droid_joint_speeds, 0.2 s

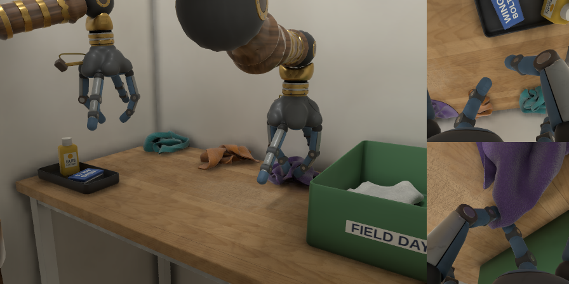R joints 11 12 -18 78 4 -89 101, 625 -214 62, 0 0 -100, -9 -100 0, 4, tips 0 -7 178, 146 0 157, 0 16 180, -146 0 158. L joints -58 -17 44 118 11 -101 -42, 468 220 176, 8 0 -100, -50 87 -4, 36, tips 0 28 179, 146 0 158, 0 -28 179, -145 0 158. Torso joints 646. Base. Camera -181 -481 339, 83 50 -25, 52 -86 0

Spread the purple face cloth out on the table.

[0.04, -0.20, 0.02, 0.43, -0.06, -0.24, -0.04, 1.00, 0.000, 0.000, 0.000, 0.000, 0.000, 0.000, 0.000, 0.000, 0.000, 0.000, 0.000, 0.000, 0.00, 0.00, 0.00, 0.00, 0.00, 0.00, 0.00, 0.81, 0.000, 0.000, 0.000, 0.000, 0.000, 0.000, 0.000, 0.000, 0.000, 0.000, 0.000, 0.000, 0.000, 0.000, 0.000, 0.00]
